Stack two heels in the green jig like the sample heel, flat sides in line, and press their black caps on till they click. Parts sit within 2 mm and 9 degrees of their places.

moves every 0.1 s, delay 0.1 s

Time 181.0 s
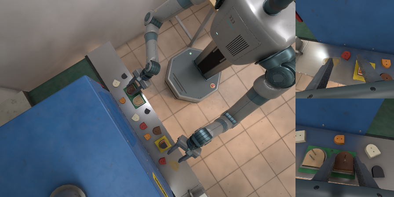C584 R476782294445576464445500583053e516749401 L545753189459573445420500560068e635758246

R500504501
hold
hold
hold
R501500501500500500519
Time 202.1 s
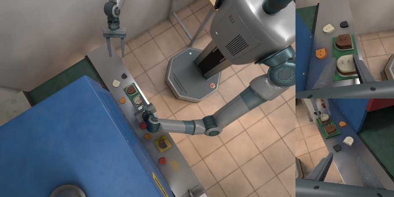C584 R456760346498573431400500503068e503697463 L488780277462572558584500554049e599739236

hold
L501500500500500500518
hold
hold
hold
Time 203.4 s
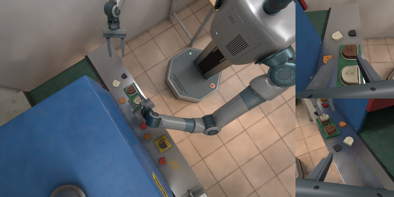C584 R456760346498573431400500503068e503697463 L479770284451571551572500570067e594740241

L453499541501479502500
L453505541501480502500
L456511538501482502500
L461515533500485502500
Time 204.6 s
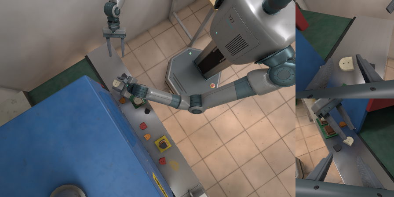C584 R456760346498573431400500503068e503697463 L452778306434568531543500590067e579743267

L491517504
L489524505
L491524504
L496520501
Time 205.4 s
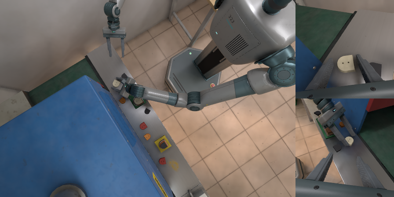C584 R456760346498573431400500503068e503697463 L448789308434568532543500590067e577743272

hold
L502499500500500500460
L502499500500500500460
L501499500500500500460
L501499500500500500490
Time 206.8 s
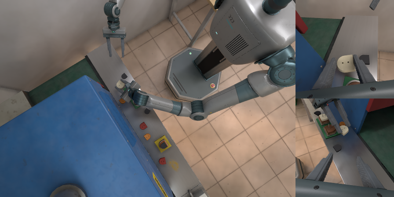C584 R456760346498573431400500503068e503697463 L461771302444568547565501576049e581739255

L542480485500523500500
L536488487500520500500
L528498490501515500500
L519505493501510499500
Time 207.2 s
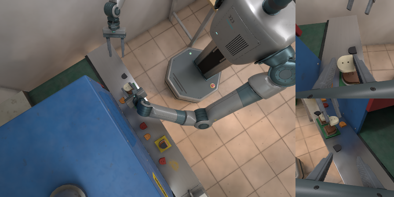C584 R456760346498573431400500503068e503697463 L473766298457568559581501558049e585736245

L511506496
hold
L503501500500501500500
hold
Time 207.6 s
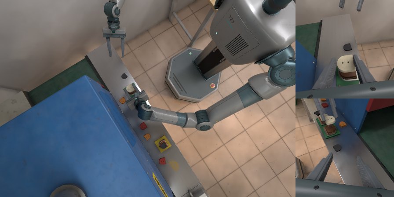C584 R456760346498573431400500503068e503697463 L476768297460568561584500554049e586736244

hold
L501499499
L501500499
L501502499
L501504499
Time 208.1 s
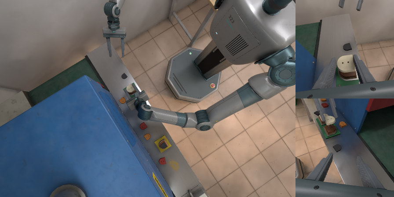C584 R456760346498573431400500503068e503697463 L476769296460568561584500554049e586736244

L501506500
L502506500
L502506500
L502506500
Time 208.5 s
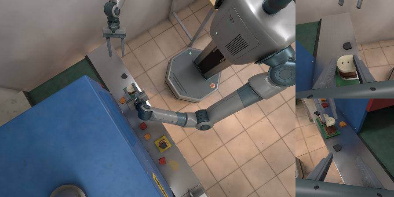C584 R456760346498573431400500503068e503697463 L476771296460568562584500554049e586737245

L501507499
L501507500
L501506500
L501506500
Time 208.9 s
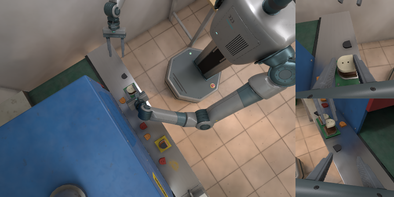C584 R456760346498573431400500503068e503697463 L476774296460568562584500554049e587738245

L501506500
L501506500
L502506500
L502506499
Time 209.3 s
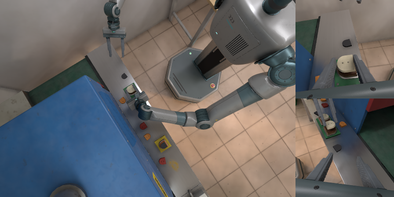C584 R456760346498573431400500503068e503697463 L476776296460568562584500554049e587738246

L502507499
L501507499
L501507500
L501506500
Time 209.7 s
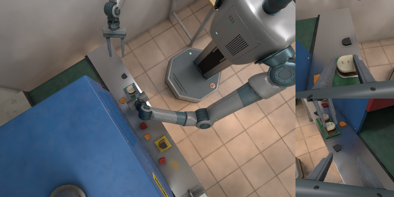C584 R456760346498573431400500503068e503697463 L476779296460568562584500554049e587739247

L502505500
L502504499
hold
hold
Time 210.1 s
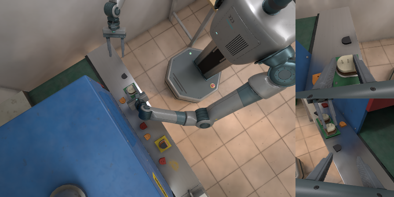C584 R456760346498573431400500503068e503697463 L476780296460568562584500554049e588740247

L501500499500500500514
hold
hold
hold
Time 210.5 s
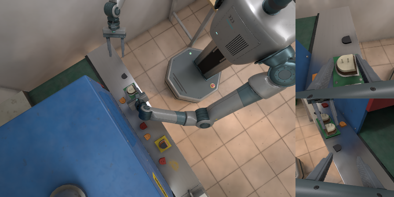C584 R456760346498573431400500503068e503697463 L476781296460568562584500554063e588740247

hold
L504493496
L508485490499498500500
L513475479499495500500
L519468469500491500500
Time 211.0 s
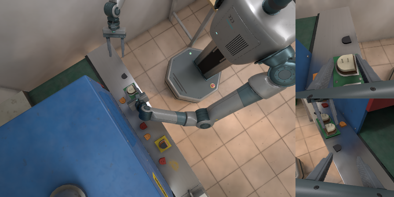C584 R456760346498573431400500503068e503697463 L477778294460569561583500555063e590739244

L525465457500488500500
L529465449500485500500e538501470
L532467444500484500500
L533470442500483500500
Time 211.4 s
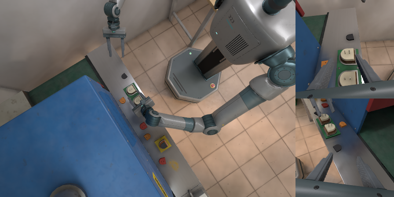C584 R456760346498573431400500503068e503697463 L485767280452569554575501567063e602740234

R501499500 L533473440500483500500
L534476439500482499500
L534479437500482499500
L535481436500482499500
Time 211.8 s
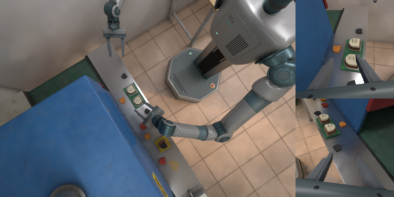C584 R456760346498573431400500503068e503697463 L496759260442569543560501580063e617738224

L535485435500482499500
L535487434500482500500
L535492434500482499500e544493485
L535494433499481500500
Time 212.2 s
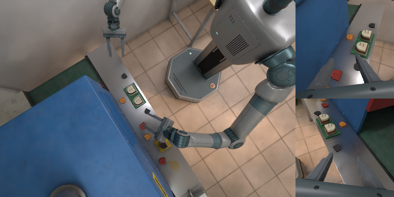C584 R456760346498573431400500503068e503697463 L507754239435570530541500591063e633735217

L535498433499481499500
L535502432500481499500
L534506432500481499500
L533510432500481499500
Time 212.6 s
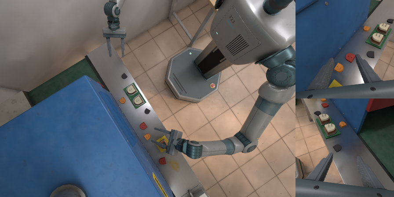C584 R456760346498573431400500503068e503697463 L519754217431571515521500598063e647732214

L532515433499481499500
L531519433499481499500
L529525435500481500500e522503505
L526532437500482500500
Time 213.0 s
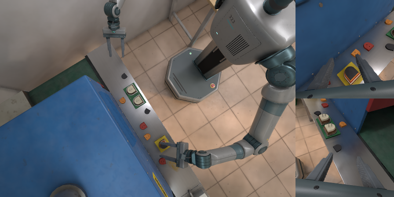C584 R456760346498573431400500503068e503697463 L529759194430572500499500600063e657731213

L520537445500484499500
L514539456499488499500
L507535469499492499500
L502530482
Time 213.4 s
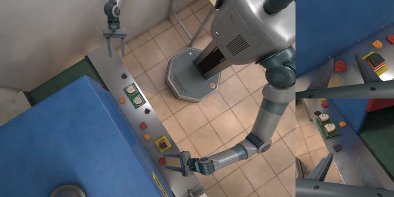C584 R456760346498573432400500503068e503697463 L535771176432572488483500598063e659734216

L499519491
hold
hold
L501500500
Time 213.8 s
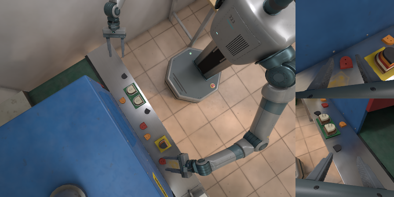C584 R456760346498573432400500503068e503697463 L535777173432572486480500598063e658735217

hold
hold
L495509500
L490517499
L488525498
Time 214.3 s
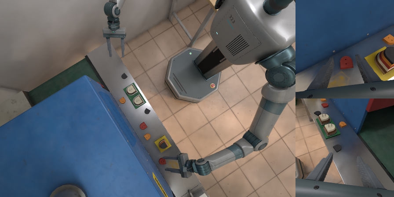C584 R456760346498573432400500503068e503697463 L534780173432572486480500598063e656736218

L490525498
L495521499
L498515500
L501509501
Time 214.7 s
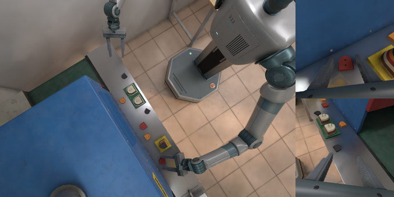C584 R456760346498573432400500503068e503697463 L531788172432572486480500598063e653738220

hold
hold
hold
hold
L500499500500500500460
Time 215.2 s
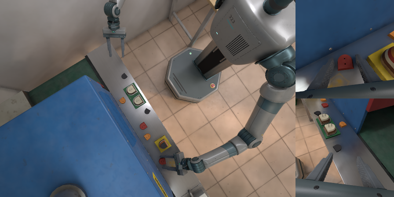C584 R456760346498573432400500503068e503697463 L531789172432572486480500598063e653739220

L500499500500500500460
L501499500500500501460
L501499500500500501490
L501493501500500500490
